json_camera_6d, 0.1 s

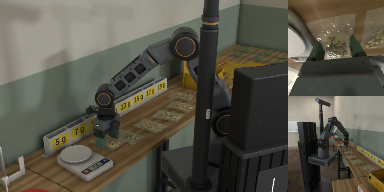R -139 171 1438, 0 92 39, 55 -32 77, 70. Base. Camera 758, 0 -92 -39
{"arm": {"position": [-0.139, 0.171, 1.438], "rotation": [-0.833, -0.219, 0.508, 0.553, -0.325, 0.767], "gripper": 0.070}, "base": [0.000, 0.000, 0.000]}

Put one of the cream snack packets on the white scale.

{"arm": {"position": [-0.153, 0.150, 1.418], "rotation": [-0.665, -0.294, 0.687, 0.747, -0.259, 0.613], "gripper": 0.070}, "base": [0.000, 0.000, 0.000]}
